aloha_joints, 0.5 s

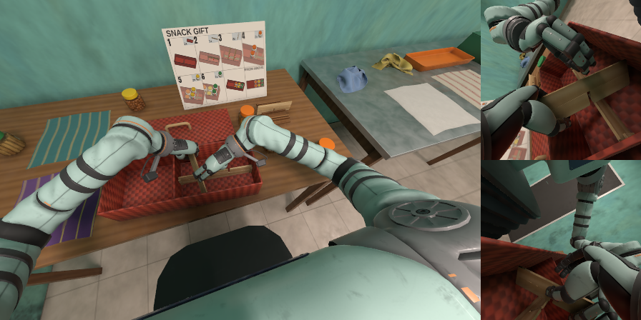R joints 37 38 -37 117 113 -71 -43, 355 -1 103, 9 48 -87, -39 82 41, 26, tips 13 20 105, 18 59 105, 3 59 105. L joints 50 38 -43 117 82 -88 9, 438 37 91, 22 7 -97, -14 99 4, 0, tips 13 -34 104, 17 -43 105, 4 -42 105. Torso joints 234. Base. Head -17 52. Camera 134 -22 543, 48 -18 -86, -29 -96 4
[0.869, 0.657, -0.754, 2.037, 1.436, -1.530, 0.165, 0.00, 0.013, -0.034, 0.104, 0.017, -0.043, 0.105, 0.004, -0.042, 0.105, 0.645, 0.660, -0.653, 2.040, 1.968, -1.244, -0.745, 0.33, 0.013, 0.020, 0.105, 0.018, 0.059, 0.105, 0.003, 0.059, 0.105, 0.234, 0.000, 0.000, 0.000, -0.300, 0.902]

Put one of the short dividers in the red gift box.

[0.869, 0.657, -0.754, 2.037, 1.436, -1.530, 0.164, 0.00, 0.013, -0.036, 0.103, 0.018, -0.041, 0.104, 0.004, -0.042, 0.105, 0.646, 0.649, -0.658, 2.027, 1.957, -1.241, -0.753, 0.33, 0.013, 0.020, 0.105, 0.018, 0.059, 0.106, 0.003, 0.058, 0.105, 0.234, 0.000, 0.000, 0.000, -0.299, 0.902]
